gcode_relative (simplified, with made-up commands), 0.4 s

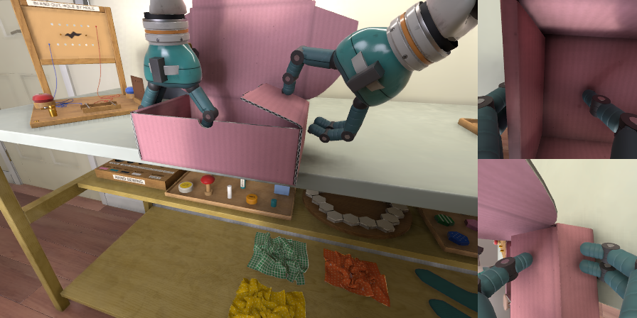R 554 37 851, 45 66 -60, -1 -66 -75, 55, tips 0 -38 135, 12 34 133, -12 34 133. L 520 235 802, 14 5 -99, -1 -100 -6, 64, tips 0 41 145, 12 -40 147, -12 -40 146. Base. Head 17 25. Camera 182 27 935, 86 26 -43, 29 -96 0

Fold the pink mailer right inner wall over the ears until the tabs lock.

T1 G91 G1 X1.5 Y2.1 Z-10.8 A-7.1 B0.2 C0.1 S47.2
T1 M100 (thumb) 0.0 2.2 3.4
T1 M100 (index) 0.0 -2.4 0.4
T1 M100 (middle) 0.0 -2.4 0.4
T2 G91 G1 X0.0 Y0.0 Z0.0 A0.0 B0.0 C0.0 S66.4
